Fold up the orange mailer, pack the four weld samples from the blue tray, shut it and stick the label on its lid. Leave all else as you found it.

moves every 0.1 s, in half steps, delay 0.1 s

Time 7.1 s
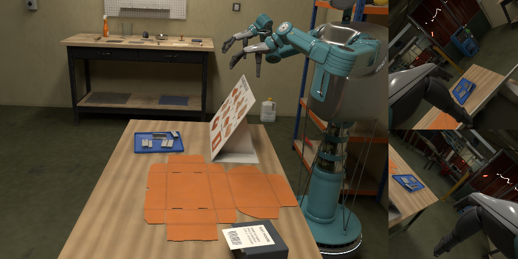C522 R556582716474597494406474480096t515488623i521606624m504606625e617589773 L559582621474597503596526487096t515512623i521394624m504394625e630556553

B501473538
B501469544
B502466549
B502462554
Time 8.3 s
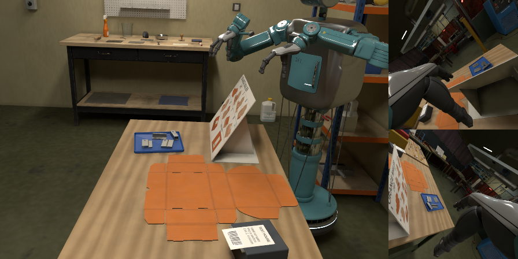C522 R535582691482597482431474432096t515488623i521606624m504606625e557589772 L589582613476597489588526540096t515512623i521394624m504394625e686556594

B505443582
B505443583
B505442583
B505443582
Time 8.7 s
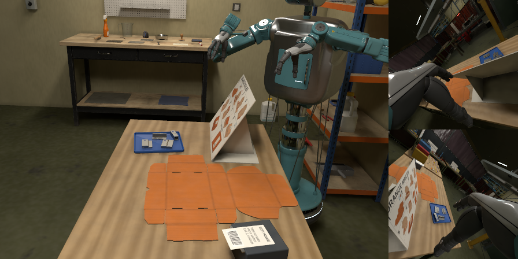C522 R531582676487597478451474417096t515488623i521606624m504606625e531589760 L604582614480597483575526561096t515512623i521394624m504394625e702556621

B505444581
B504445579
B504446577
B504448574
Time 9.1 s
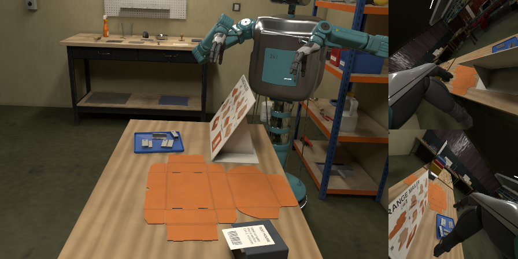C522 R531582662493597475473474407096t515488623i521606624m504606625e511589743 L616582620485597479557526578096t515512623i521394624m504394625e710556650

B504450571
B503453567
B503456563
B503459559
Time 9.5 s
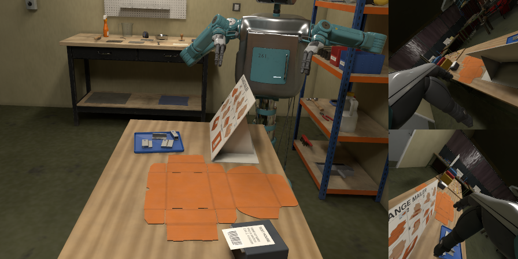C522 R534582650498597474493474404096t515488623i521606624m504606625e497589725 L626582627490597476540526588096t515512623i521394624m504394625e711556676

B502463554
B501466548
B501470543
B501474537
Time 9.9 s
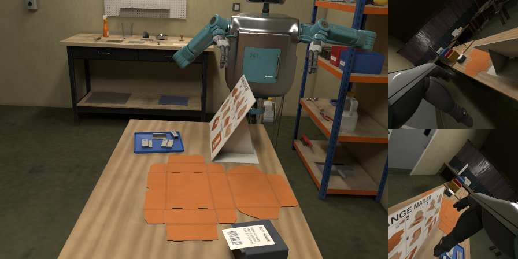C522 R537582642502597474508474404096t515488623i521606624m504606625e489589711 L632582633493597475526526593096t515512623i521394624m504394625e709556695

B501479531
B501483524
B500487518
B500492511
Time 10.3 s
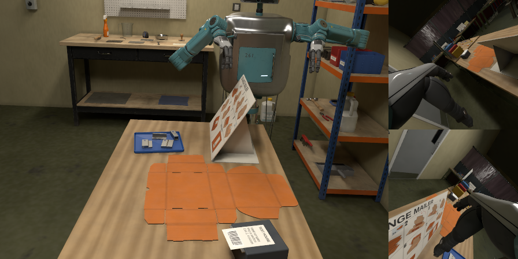C522 R539582638504597474515474405096t515488623i521606624m504606625e486589702 L634582636495597475518526595096t515512623i521394624m504394625e706556704

B500497505
B500497501
B500491500
B500483500
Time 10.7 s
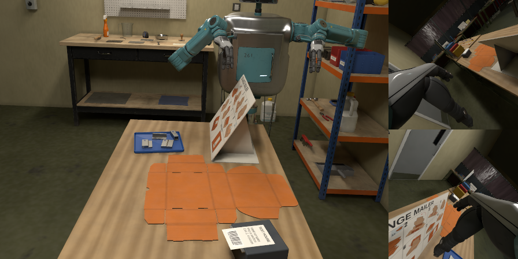C522 R539582637504597474516474405096t515488623i521606624m504606625e484589702 L634582636495597475518526595096t515512623i521394624m504394625e704556705

B500476500
B501470500
B501464500
B501458500
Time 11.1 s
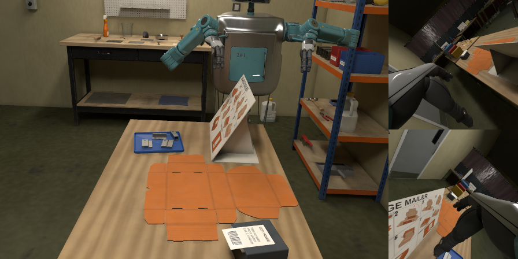C522 R526582637504597474516474405096t515488623i521606624m504606625e471589701 L621582636496597475518526595096t515512623i521394624m504394625e692556705

B501452500
B501447500
B501443500
B501440501
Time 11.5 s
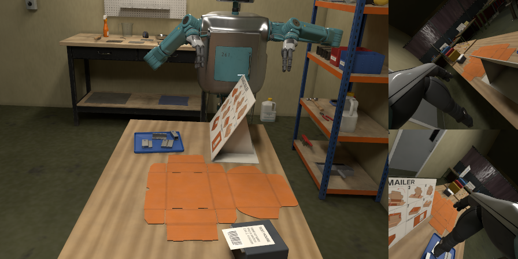C522 R502582637504597474516474405096t515488623i521606624m504606625e448589701 L597582636496597474518526595096t515512623i521394624m504394625e668556704

B501436501
B501433500
B501431500
B501430500
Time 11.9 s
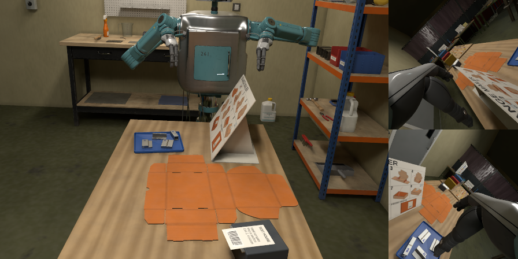C522 R473582636505597474516474405096t515488623i521606624m504606625e419589701 L568582636496597474518526595096t515512623i521394624m504394625e639556704

B501430500
B501430500
B501430500
B501432500
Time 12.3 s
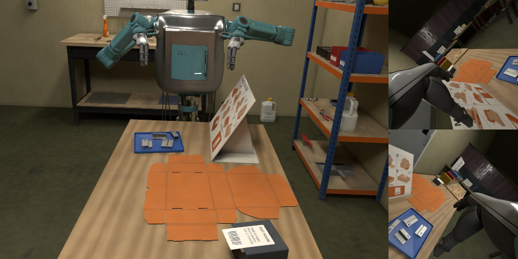C522 R441582636505597474516474405096t515488623i521606624m504606625e387589700 L537582635496597474518526595096t515512623i521394624m504394625e608556704

B501434501
B501437501
B501440500
B501444500
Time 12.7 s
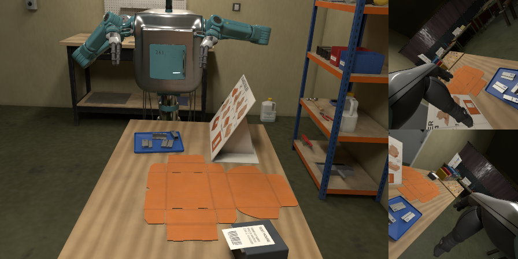C522 R413582636505597474516474405096t515488623i521606624m504606625e359589700 L508582635496597474517526595096t515512623i521394624m504394625e579556704

B501449500
B501455500
B500460500
B500466500
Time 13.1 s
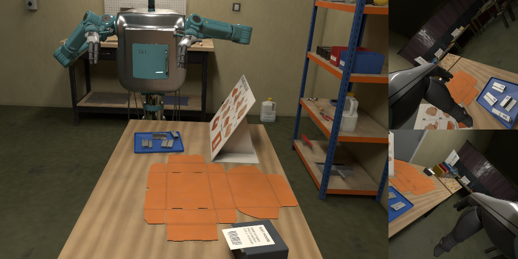C522 R392582635505597474516474405096t515488623i521606624m504606625e338589699 L487582635496597475517526595096t515512623i521394624m504394625e558556703

B501472500
B501478500
B500485500
B500493500
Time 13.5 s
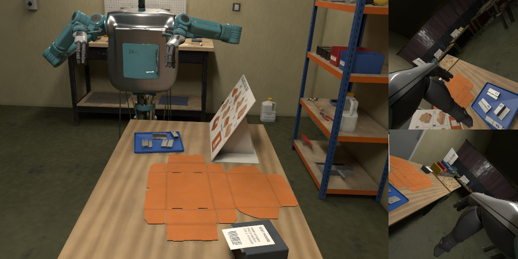C522 R382582635505597474516474405096t515488623i521606624m504606625e328589699 L477582634496597475517526595096t515512623i521394624m504394625e548556703

B500497502
B500496506
B500491513
B501486520
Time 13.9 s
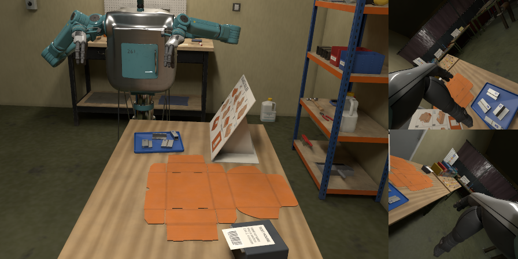C522 R383582634505597474518474405096t515488623i521606624m504606625e327589697 L478582635496597474515526595096t515512623i521394624m504394625e547556706

B501481526
B502476532
B502472539
B502468545
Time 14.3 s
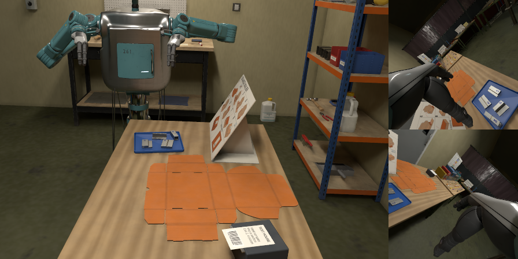C522 R386582629507597475528474407096t515488623i521606624m504606625e325589686 L481582640499597474506526596096t515512623i521394624m504394625e543556716

B503464550
B504461555
B504458560
B504454565
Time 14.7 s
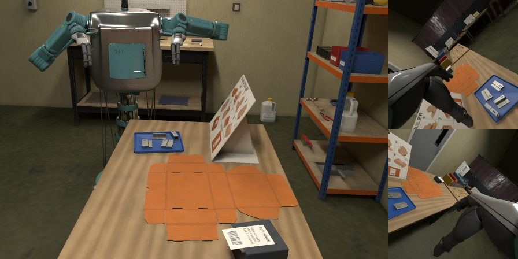C522 R393582622512597477543474413096t515488623i521606624m504606625e323589668 L484582648503597474490526596096t515512623i521394624m504394625e533556734

B505451569
B505449572
B506447575
B506445577
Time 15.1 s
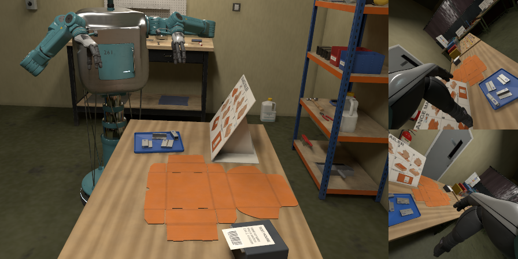C522 R403582614516597480561474425096t515488623i521606624m504606625e325589643 L486582660509597475469526591096t515512623i521394624m504394625e515556754

B506444579
B507443581
B507442583
B507442583
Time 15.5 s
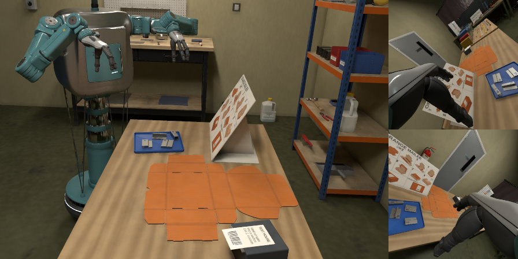C522 R417582608521597485578474443096t515488623i521606624m504606625e334589616 L486582673515597478447526581096t515512623i521394624m504394625e490556771

B506442582
B506442581
B506443580
B507445579
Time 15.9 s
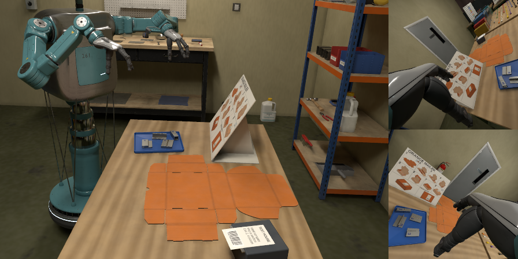C522 R432582605524597490590474464096t515488623i521606624m504606625e349589593 L482582686520597483428526565096t515512623i521394624m504394625e461556782

B506446576
B505448573
B505451570
B505454566
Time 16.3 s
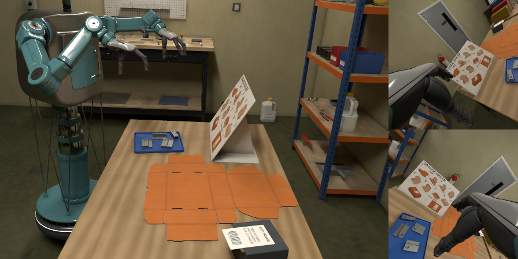C522 R445582606526597496595474485096t515488623i521606624m504606625e368589575 L476582696523597488416526547096t515512623i521394624m504394625e434556785

B504456562
B504460557
B503463552
B502467546
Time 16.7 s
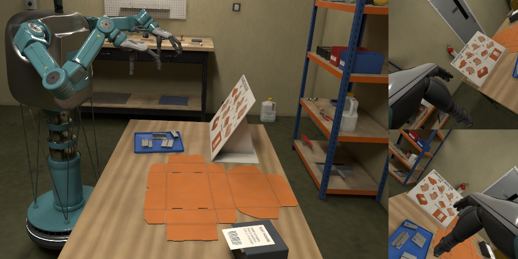C522 R456582609526597501597474503096t515488623i521606624m504606625e385589565 L470582703525597492409526531096t515512623i521394624m504394625e413556783

B502471541
B502476535
B502480528
B501484522
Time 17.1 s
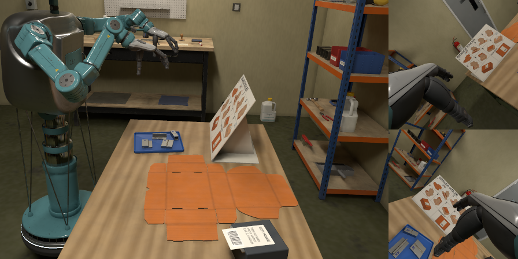C522 R462582612526597504596474513096t515488623i521606624m504606625e396589560 L466582707525597495406526521096t515512623i521394624m504394625e400556780

B500489515
B500494509
B500497503
B501495500
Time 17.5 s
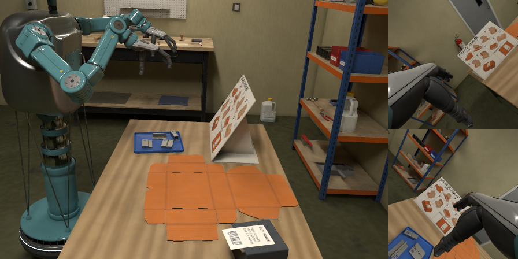C522 R464582613526597505595474516096t515488623i521606624m504606625e400589559 L465582708526597496405526518096t515512623i521394624m504394625e396556779

B502489499
B503482500
B504475500
B505468500
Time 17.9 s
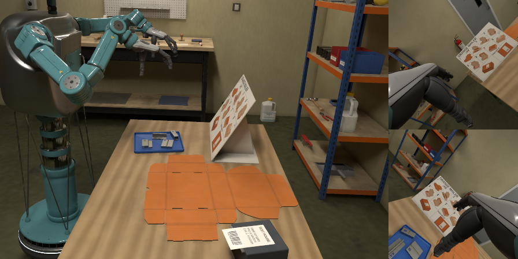C522 R465582606526597504595474516096t515488623i521606624m504606625e401589551 L466582701526597496405526518096t515512623i521394624m504394625e397556772

B506462499
B507456499
B508451499
B509447500
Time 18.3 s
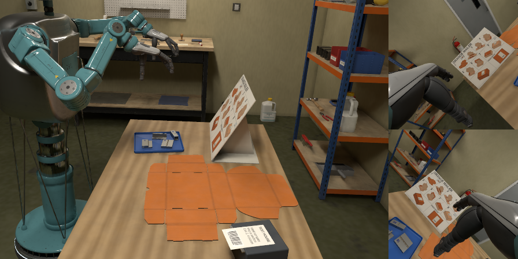C522 R468582586526597504595474516096t515488623i521606624m504606625e403589532 L469582681526597496405526518096t515512623i521394624m504394625e401556752

B510443500
B510440499
B511436499
B511434499
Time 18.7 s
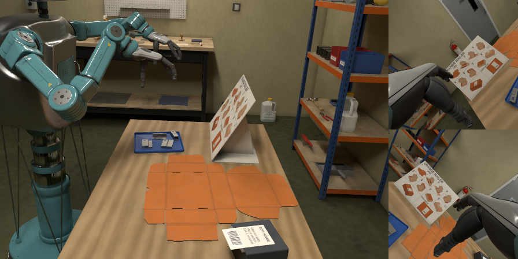C522 R472582559526597504595474516096t515488623i521606624m504606625e408589505 L473582654526597495405526518096t515512623i521394624m504394625e405556725

B511432499
B511431499
B512430499
B512430499
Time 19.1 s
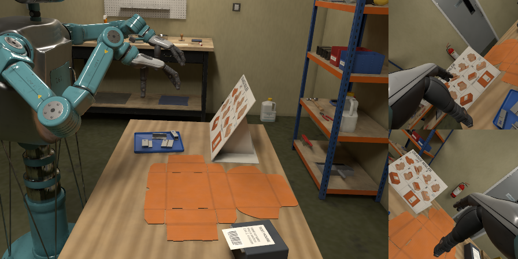C522 R477582528526597504595474515096t515488623i521606624m504606625e412589474 L478582623526597495405526518096t515512623i521394624m504394625e411556694

B511431500
B511433500
B511435499
B510438499
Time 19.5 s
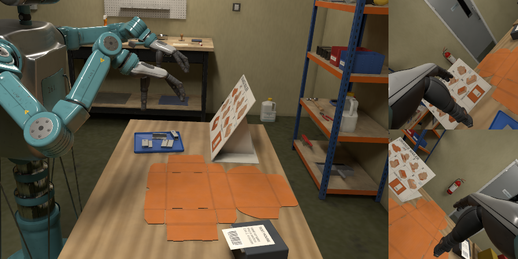C522 R481582497526597504595474515096t515488623i521606624m504606625e417589444 L483582592526597495405526519096t515512623i521394624m504394625e415556664

B510441499
B509445499
B508449499
B508454500
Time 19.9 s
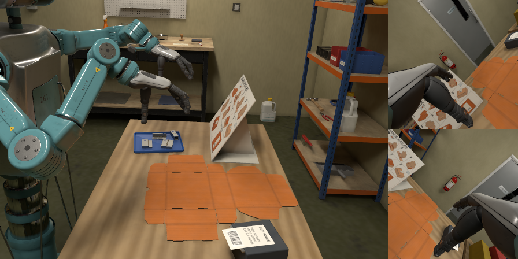C522 R485582472526597504595474515096t515488623i521606624m504606625e420589419 L487582567525597495405526519096t515512623i521394624m504394625e419556639

B507460500
B506466500
B505472499
B503478499
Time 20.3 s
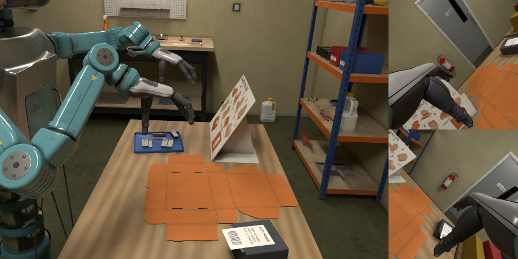C522 R487582456526597504595474515096t515488623i521606624m504606625e422589403 L489582551525597496405526519096t515512623i521394624m504394625e422556623

B502484500
B502491500
hold
hold
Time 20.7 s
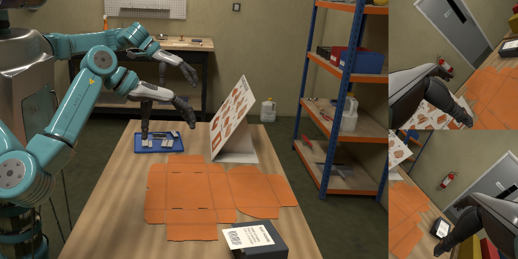C522 R488582451526597504595474515096t515488623i521606624m504606625e423589398 L490582546525597496405526519096t515512623i521394624m504394625e423556618

hold
hold
hold
hold
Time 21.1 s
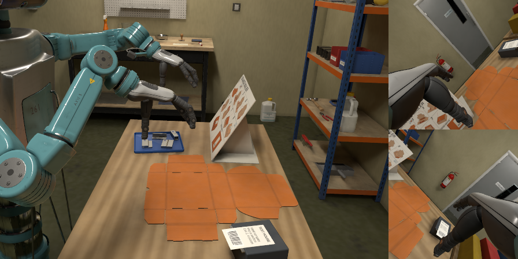C522 R488582451526597504595474515096t515488623i521606624m504606625e423589398 L490582546525597495405526519096t515512623i521394624m504394625e423556619

hold
hold
R520530505500502496500t500501501i500499501m500498500 L514530508501506494500t500499500i500501500m500502500
R540560511501502494500t500507501i500493501m500493500 L528562516503512490500t500493501i500507501m500507500
R547576515499502493500t500511501i500488501m500488500 L534578522504516489500t500489501i500512501m500512500
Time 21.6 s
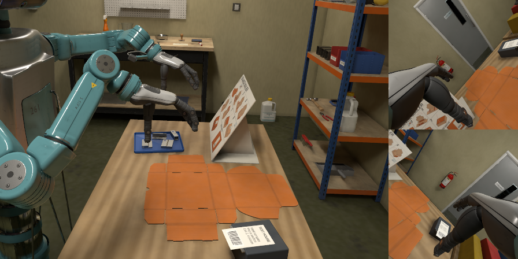C522 R492588452528596504595472514096t515490624i521603625m504604625e421592399 L493588548529596495407529523096t515510624i521397625m504396625e421559620

R547574515500502491500t500515501i500486501m500488500 L533576519504516489500t500485501i500514501m500512500
R546574512501504489500t500513500i500488500m500488500 L531574518502516488500t500487500i500512500m500512500
R548574513501504489500t500512500i500489500m500488500 L531574518502516488500t500488500i500511500m500512500
R548576513500502491500t500513500i500490500m500488500 L535574520503516486500t500487500i500511500m500512500
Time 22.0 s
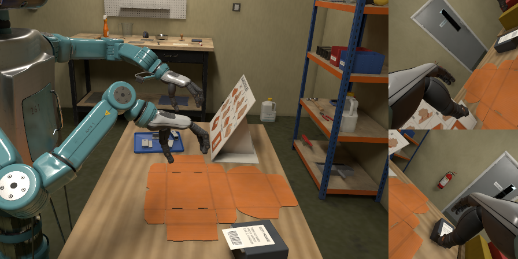C522 R502604455534594504593466511065t515507624i521586626m504588625e418600403 L500604552536593494413536535065t515493624i521414625m504412625e418567622

R548574513500502491500t500513500i500489500m500488500 L535574520503516486500t500487500i500512500m500512500e494526499
R548574513501504489500t500511500i500489500m500488500 L533574519502516488500t500489500i500511500m500512500
R548574513501504489500t500506499i500496499m500498499 L533574519502514488500t500494499i500504499m500502499
R548574513500502491500t500498500i500498500m500499500 L532576521504514489500t500502500i500502500m500501500
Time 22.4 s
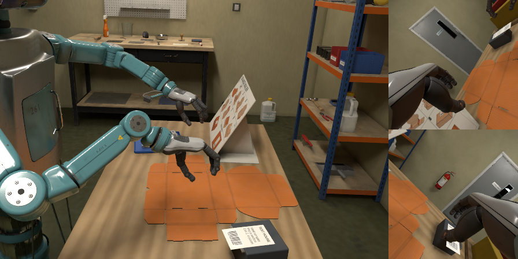C522 R513619458540592504591460509039t515520624i521574625m504575625e417606410 L508620556544590492422543545039t515480624i521426625m504425625e417573621

R548574513500502491500t500498500i500499500m500499500 L533574519504516489500t500502500i500501500m500501500
R548574513503504490500t501509499i500492499m500495500 L533574519503516486500t500491499i500508499m500505500
R545574514503504490500t500501500i500498500m500498500 L533574519503514486500t500499500i500501500m500502500
R545570514500504491500t500505500i500496500m500498500 L531570518504514489500t500495500i500503500m500502500
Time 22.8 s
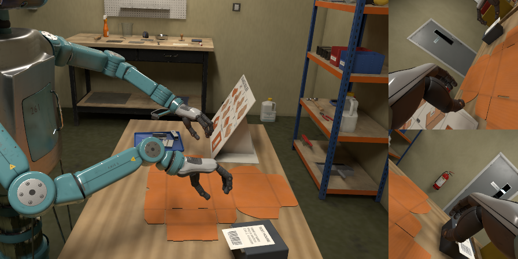C522 R523635461545589504589454507033t516524624i521570625m504573625e418611419 L515636560551586489431548555032t515476624i521431625m504427625e418582616

R542568510499502493500t499498500i500503500 L531564515503512490500t500502500i500497500
R539562508501502494500i500502500 L525560512502508492500t500501500i500498500
R533556507501502494500t500498500 L522556510501506494500
R525548505 L519548506
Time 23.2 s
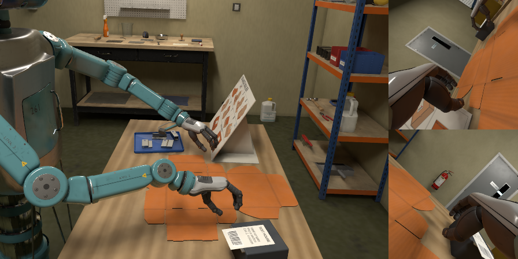C522 R531648463549587503587450506035t515522624i521572625m504572625e420611430 L521649562555583486439550561035t515478624i521428625m504428625e421591608

R520542502 L517540503
R512524500 L509524500500500500500
hold
R500500500
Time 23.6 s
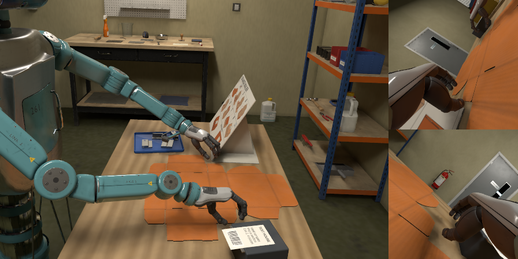C522 R534654463550587503586450506036t515522624i521572625m504572625e422610435 L523654563555582486439551561035t515478624i521428625m504428625e423594604

hold
hold
hold
R495514501 L501510498
R492526502 L503520499
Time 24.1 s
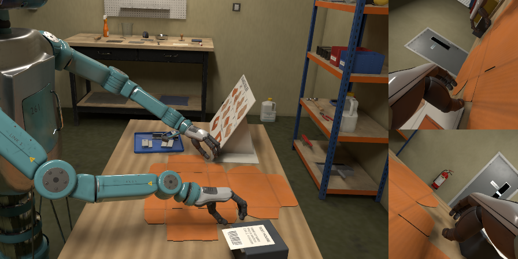C522 R534655463550586503586450506036t515522624i521572625m504572625e422611435 L523655563555582486439551561035t515478624i521428625m504428625e423594603

R488524505 L500522496
R488512509e493508501 L498514496
R486506513e492508498 L493508496
R483504513 L490506494
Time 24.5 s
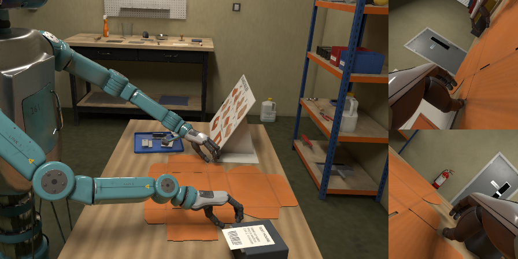C522 R531658465550586503586450506033t515524624i521572625m504572625e420612436 L523658562555582486439551561035t514477624i521428625m504428625e423596601

R477504503499502502500t500497501 L485506489501502503500
R473504491t500496501 L480506486500502504500t502503501
R467504481501504503500t500495501 L478504483499504506500
R461504476500504504500 L472504480499504506500t503504501
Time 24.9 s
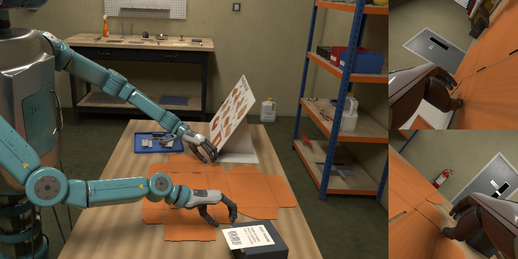C522 R526658464549587502587450504033t516524624i521572625m504572625e415616432 L519658559553584485439550562033t513476624i521428625m504428625e421596604

R453506473500504504500t500494501 L470504476501504507500t503505501
R450506471500504504500t499494501 L466504474500504509500t504505501
R448506470500506504500t499493501 L465506473500504509500t504506501
R448506470499506506500 L463506472500506509500
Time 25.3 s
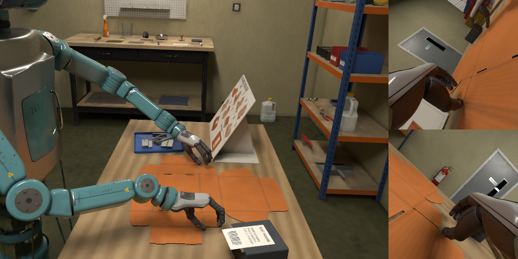C522 R516658459547588501588453501034t516523624i521572625m504572625e407620425 L513658554548586484439546564034t514477624i521428625m504428625e420594607

R448506470499504506500t498493501 L463506472500506509500t504506501
R450508471500504504500t498493501e459508463 L466506471500504509500t504507501
R453508473500504504500t498493501 L468508475500504509500
R456508477500504504500 L470508476500504509500t504506501
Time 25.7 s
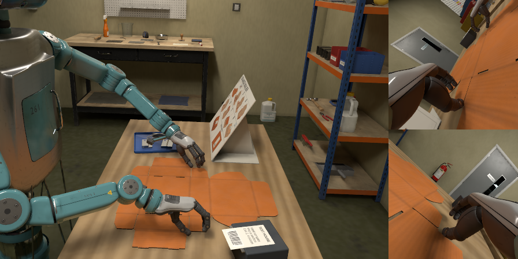C522 R505658453545590500589455498034t516523625i521572625m504572625e398622418 L505658549543589482438543566035t514478624i521428625m504428625e419592609

R461508480500504504500t498492500 L472508480500504509500
R469508482500504504500 L478508483t505506501
R485504482t499491500 L490504494500502504500
R499498486 L502498504
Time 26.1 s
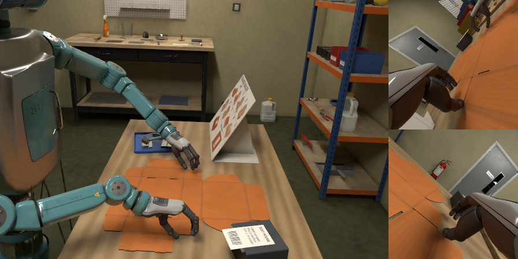C522 R499658449543590499590457496036t515521624i521572625m504572625e393623414 L501658546539590482438540568036t515479624i521428625m504428625e420590610

R500488491 L503488506
R496480495 L495480504
R496482500t499500500 L495484501t498500500
Rt500505500 L497494501t497496499
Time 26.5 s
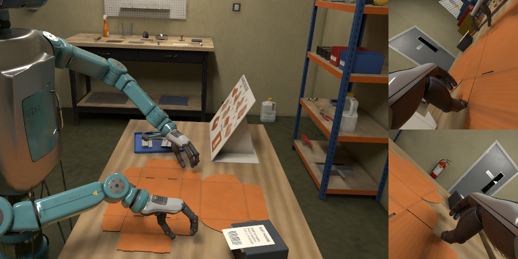C522 R499655448542591499591458496043t514515625i521572625m504572625e393622412 L501655546538591482438540568041t519483625i521428625m504428625e420587612

Rt501506500 Lt497496499
Rt501505500
Lt499498500
R500494500e493504512 L500494500
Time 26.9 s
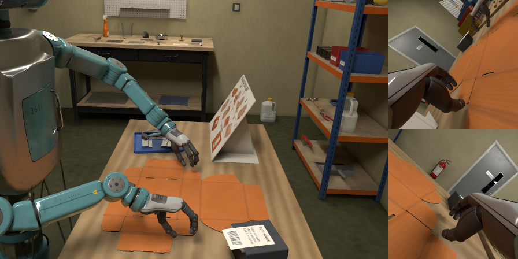C522 R499655448542591499591458496037t515520625i521572625m504572625e393622412 L501655546538591481438540568037t516479624i521428625m504428625e420587612

R500482500e478506543 L500482500e497484498
R500470500e471500564 L500470500e496474495
R498470499e473494568 L500468500e497470494
R498484499e479498562 L500484500e499482495
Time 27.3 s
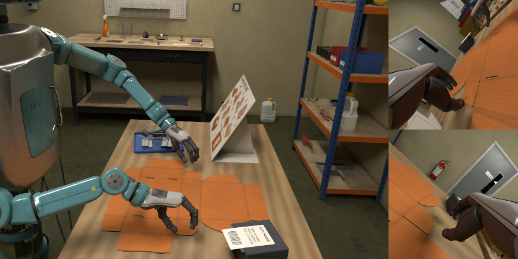C522 R499649448542591499590458496036t515521625i521572625m504572625e389622423 L501649547538591481438540568036t516479624i521428625m504428625e419582612

R500500500e488504541 Le499496497
Re495506518
R500500500
hold
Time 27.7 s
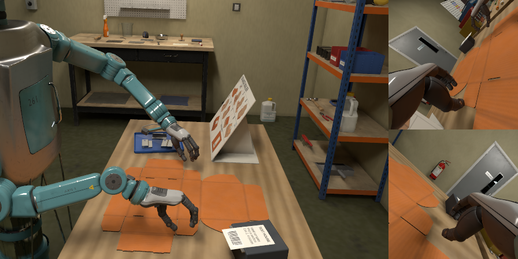C522 R499649448542591499591458496036t515521625i521572625m504572625e387623429 L501649547538591481438540568036t516479624i521428625m504428625e419582611

hold
hold
Lt499504501i499494502m500505498
Lt500515502i498483502m500517486
Lt500526500i496475500m501528465
